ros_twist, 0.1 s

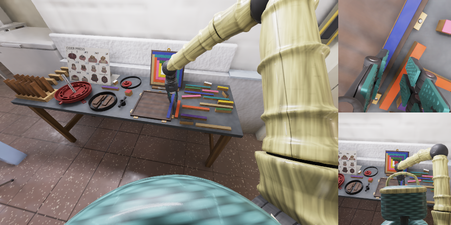R 781 -127 786, 0 -12 -99, -12 -99 12, 30. Base. Camera 129 -11 1347, 68 -9 -73, -13 -99 0

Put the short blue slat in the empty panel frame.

twist: {linear: {x: 0.056, y: -0.110, z: 0.050}, angular: {x: 0.04, y: 0.00, z: 0.68}}
gripper: {position: 0.030}
cmd_vel: {linear: {x: 0.000, y: 0.000}, angular: {z: 0.00}}
